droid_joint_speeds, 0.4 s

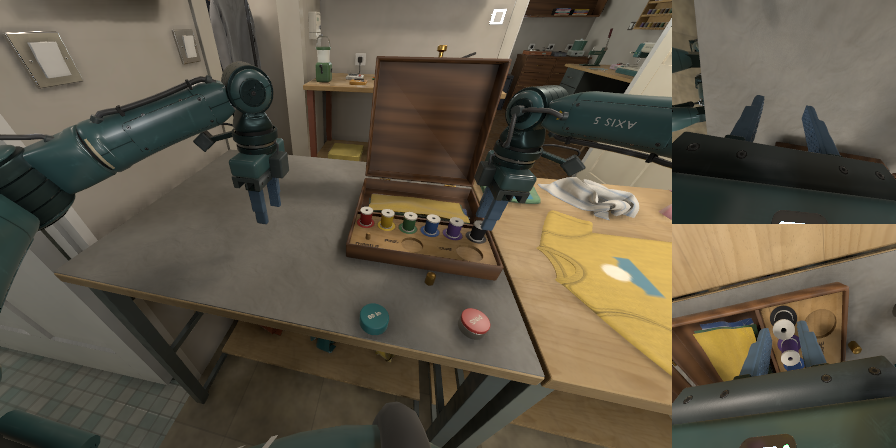R joints 109 25 -115 63 -67 84 123, 585 -194 86, 0 1 -100, -100 0 0, 33. L joints 93 45 -77 94 93 -106 -41, 485 229 115, 0 1 -100, 100 -1 0, 49. Torso joints 254. Base. Head 12 38. Camera 114 18 394, 77 16 -61, 21 -98 0

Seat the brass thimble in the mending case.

[0.07, 0.04, 0.04, 0.15, 0.00, 0.04, -0.13, 0.70, 0.00, 0.00, 0.00, 0.00, 0.00, 0.00, 0.00, 0.56, 0.000, 0.000, 0.000, 0.000, 0.00, 0.00]
